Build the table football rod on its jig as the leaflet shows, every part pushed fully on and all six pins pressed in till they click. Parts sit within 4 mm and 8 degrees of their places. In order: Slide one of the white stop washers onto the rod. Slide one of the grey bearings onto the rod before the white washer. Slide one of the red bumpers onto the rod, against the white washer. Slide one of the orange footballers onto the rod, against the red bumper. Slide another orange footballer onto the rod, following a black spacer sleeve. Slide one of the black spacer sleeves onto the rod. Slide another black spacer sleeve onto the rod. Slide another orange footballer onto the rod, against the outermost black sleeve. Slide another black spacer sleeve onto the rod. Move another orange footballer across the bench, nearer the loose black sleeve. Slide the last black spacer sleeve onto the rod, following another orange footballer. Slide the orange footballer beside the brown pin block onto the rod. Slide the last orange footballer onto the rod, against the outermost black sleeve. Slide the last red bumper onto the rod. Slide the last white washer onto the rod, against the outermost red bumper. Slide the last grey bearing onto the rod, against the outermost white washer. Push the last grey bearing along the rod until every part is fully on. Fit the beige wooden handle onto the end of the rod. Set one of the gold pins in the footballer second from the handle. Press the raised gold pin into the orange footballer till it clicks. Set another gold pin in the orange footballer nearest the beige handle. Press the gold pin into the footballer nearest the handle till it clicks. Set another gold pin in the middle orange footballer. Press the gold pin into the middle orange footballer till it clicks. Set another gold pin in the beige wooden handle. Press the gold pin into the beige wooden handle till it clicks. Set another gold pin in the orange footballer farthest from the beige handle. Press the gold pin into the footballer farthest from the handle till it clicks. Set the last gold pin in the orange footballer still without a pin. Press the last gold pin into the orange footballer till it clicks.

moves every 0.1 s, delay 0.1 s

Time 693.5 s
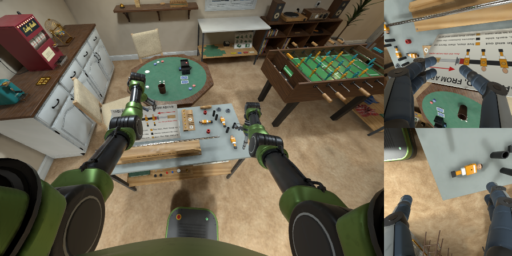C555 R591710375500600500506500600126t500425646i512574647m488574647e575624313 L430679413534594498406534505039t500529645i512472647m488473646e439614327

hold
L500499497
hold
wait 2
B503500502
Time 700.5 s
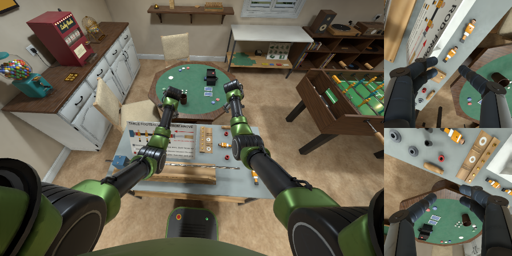C555 R569677414495599511411500455040t500471645i512528646m488528646e558626313 L471680405500600500456500590036t500527645i512474647m488474647e461639305

L503499498 B499466500
B499455500
B499446500
B500440500
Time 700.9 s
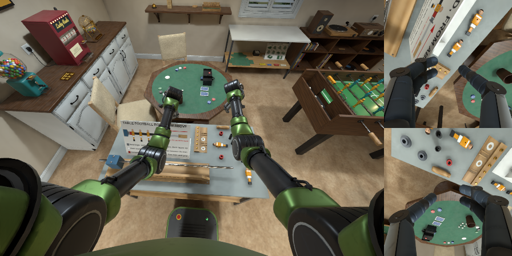C555 R570677414495599511411500455040t500471645i512528646m488528646e557626313 L472680404500600500456500590036t500527645i512474647m488474647e460639305

B499436500
B499435500
B499437500
B499441500
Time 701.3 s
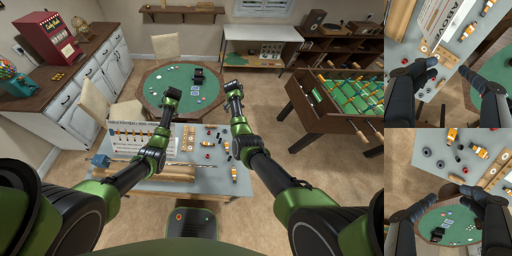C555 R568678414494599511411500455040t500471645i512528646m488528646e554626313 L470680404500600500456500590036t500527645i512474647m488474647e457639305

B499446500
B499454500
B500465500
B500477500
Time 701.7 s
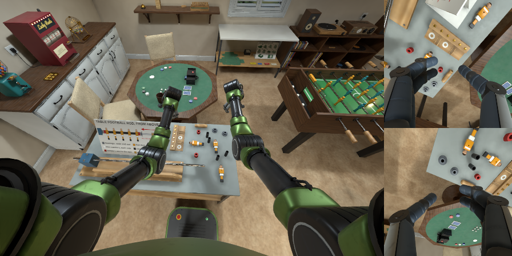C555 R568678414494599511411500455040t500471645i512528646m488528646e554626313 L469680405499600500456500590036t500527645i512474647m488474647e457639305

B500488500
hold
hold
hold
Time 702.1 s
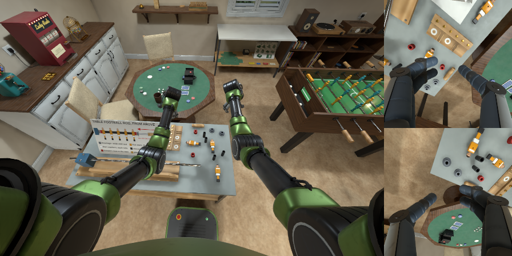C555 R568678414494599511411500455040t500471645i512528646m488528646e557626313 L469680405500600500456500590036t500527645i512474647m488474647e460639304

hold
hold
hold
hold
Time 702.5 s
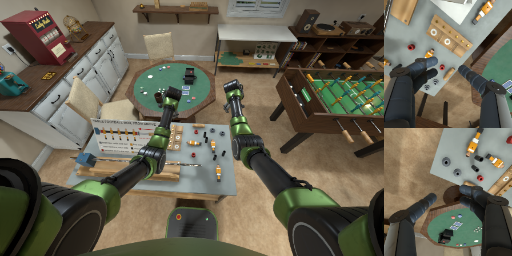C555 R569678414495599511411500455040t500471645i512528646m488528646e558626313 L470680405500600500456500590036t500527645i512474647m488474647e461639305

hold
hold
hold
R500501498 L499501498
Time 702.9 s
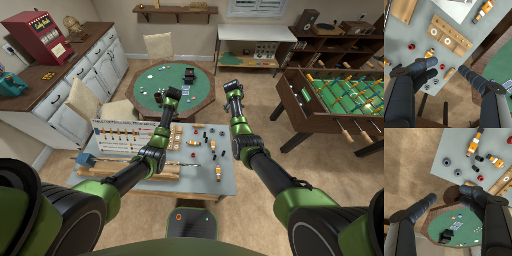C555 R569678414495599511411500455040t500471645i512528646m488528646e558626313 L470680405500600500456500590036t500527645i512474647m488474647e461639304

R500504498e500502503 L500504498e500503503
R501510498e500507503 L501510499e500509503
R500515498e500514503 L501515499e501515503
R500520499e500518503 L500520499e501520503
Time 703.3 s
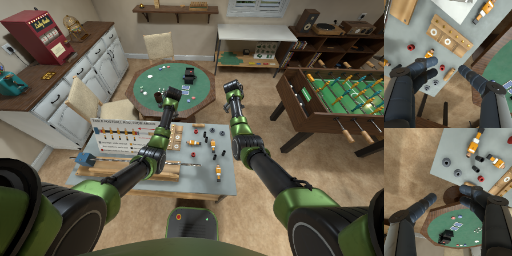C555 R569678414495599511411500455040t500471645i512528646m488528646e558625313 L470681405500600500456500590036t500527645i512474647m488474647e461638305

R500525499e500521503 L499525499e500523502
R500530499e500523503 L499530499e500525502
R500531498e500524503 L500532499e500525502
R500529498e500524503 L500529498e500525502
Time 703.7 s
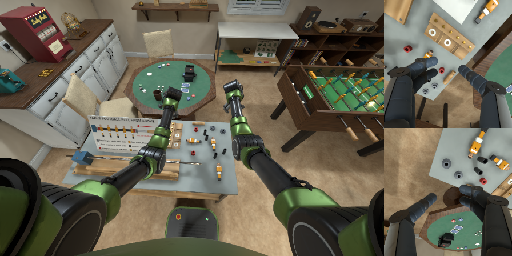C555 R569679414495599511411500455040t500471645i512528646m488528646e558625313 L470681405500600500456500590036t500527645i512474647m488474647e461638304

R500526498e500523503 L500526498e500525502
R500525498e500523503 L500525498e500524502
R499524499e500522503 L500524499e500524503
R499524499e500523503 L500525499e500524503
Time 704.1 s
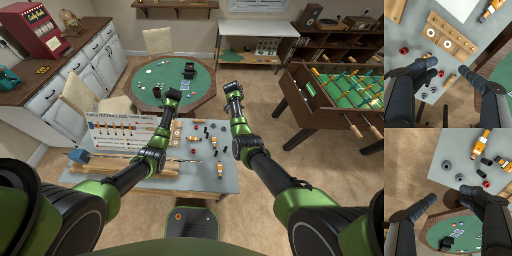C555 R569679414495599511411500455040t500471645i512528646m488528646e558625313 L470682404500600500456500590036t500527645i512474647m488474647e461638304

R499525499e500523503 L500526499e500525503
R500525498e500524503 L500526499e500525503
R500526498e500524503 L500526499e500525502
R500525498e500524503 L500525499e500525503
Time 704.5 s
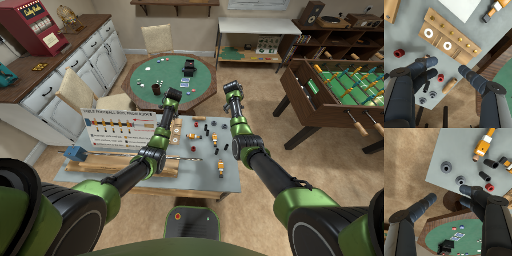C555 R569679414495599511411500455040t500471645i512528646m488528646e558625313 L470682405500600500456500590036t500527645i512474647m488474647e461638304

R500527499e500524503 L499526499e500525502
R500527499e500524503 L499527499e500525502
R500526499e500524503 L499526499e500525502
R500526498e500524502 L500526498e500525502
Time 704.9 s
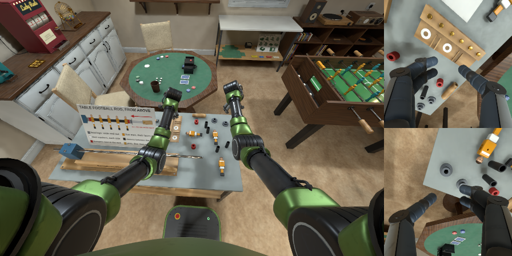C555 R569679414495599511411500455040t500471645i512528646m488528646e558625313 L470682405500600500456500590036t500527645i512474647m488474647e461638305

R500524498e500523502 L500525498e500525502
R500525498e500523502 L500525498e500524502
R500524499e500522503 L500525499e500524502
R500525499e500523503 L500525499e500524503
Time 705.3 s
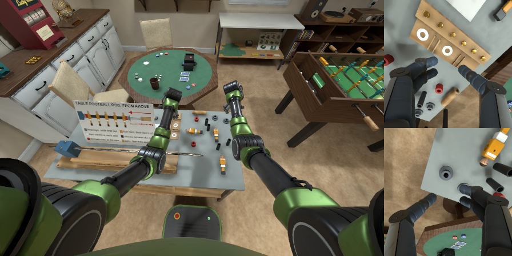C555 R569679414495599511411500455040t500471645i512528646m488528646e558625313 L470682405500600500456500590036t500527645i512474647m488474647e461638304

R500524499e500523503 L500524499e500524503
R500525499e500523502 L500524499e500524503
R500525498e500523502 L500525499e500524502
R500524498e500523502 L500524499e500524502
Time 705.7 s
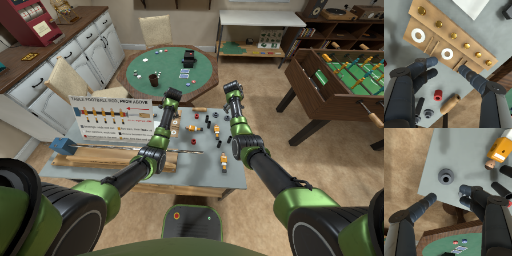C555 R569679414495599511411500455040t500471645i512528646m488528646e558625313 L470682405500600500456500590036t500527645i512474647m488474647e461638305

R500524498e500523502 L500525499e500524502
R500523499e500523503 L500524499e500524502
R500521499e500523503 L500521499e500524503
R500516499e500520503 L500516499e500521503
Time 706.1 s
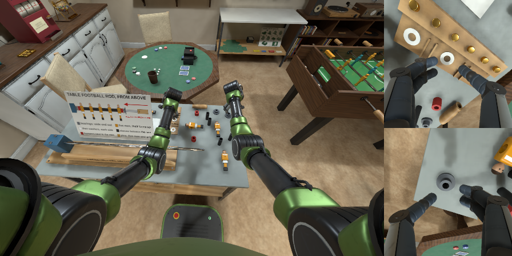C555 R569679414495599511411500455040t500471645i512528646m488528646e558625313 L470682405500600500456500590036t500527645i512474647m488474647e461638305

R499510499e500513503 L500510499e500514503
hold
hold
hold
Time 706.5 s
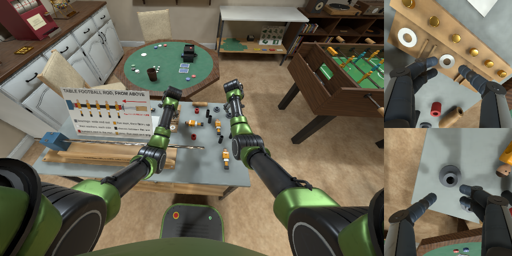C555 R569677414494599511411500455040t500471645i512528646m488528646e558626313 L470680405500600500456500590036t500527645i512474647m488474647e461639305

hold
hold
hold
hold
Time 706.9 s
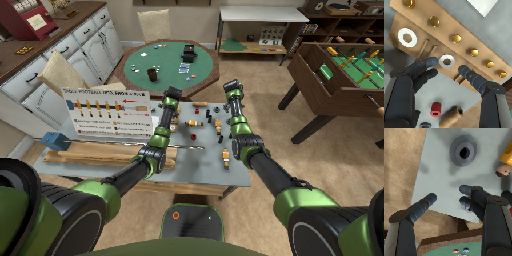C555 R569678414495599511411500455040t500471645i512528646m488528646e558626313 L470680405500600500456500590036t500527645i512474647m488474647e461639305

R500498492
R500498484499500501500
R499498471
R499498462
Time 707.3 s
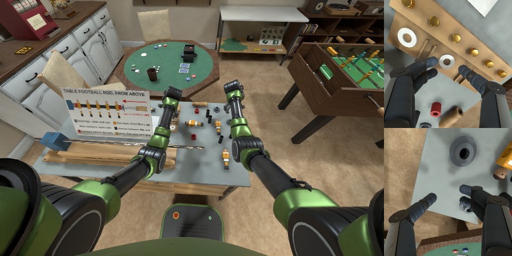C555 R569677411494599511411499455040t500471645i512528646m488528646e558627312 L470680405500600500456500590036t500527645i512474647m488474647e461639305

R500500461500500500500
R500501466
R500502478500500499500
R500501489
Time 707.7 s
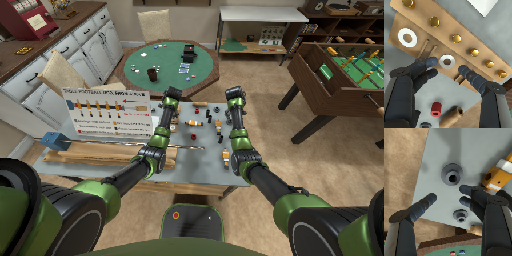C555 R569677400494599511411499455040t500471645i512528646m488528646e558637302 L470680405500600500456500590036t500527645i512474647m488474647e461639305

hold
hold
hold
hold
hold
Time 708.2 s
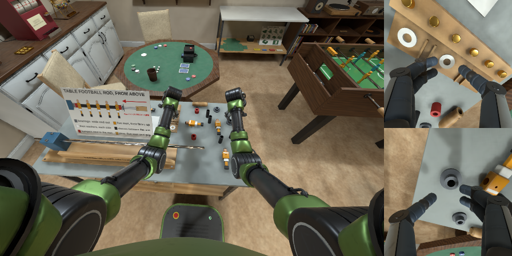C555 R569678398495599511411500455040t500471645i512528646m488528646e558639299 L470680405500600500456500590036t500527645i512474647m488474647e461639305

hold
R500500500
hold
hold
R501499499
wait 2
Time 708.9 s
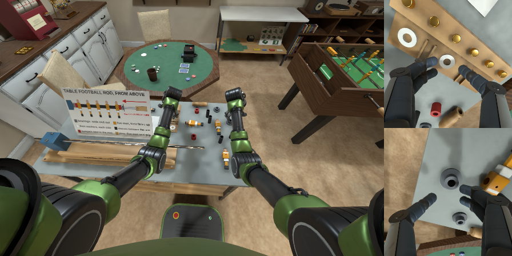C555 R569678399495599511411500455040t500471645i512528646m488528646e558639300 L470680405500600500456500590036t500527645i512474647m488474647e461639305

hold
R499502493 L500505499
R498505487 L501511500
R498509487 L501515499
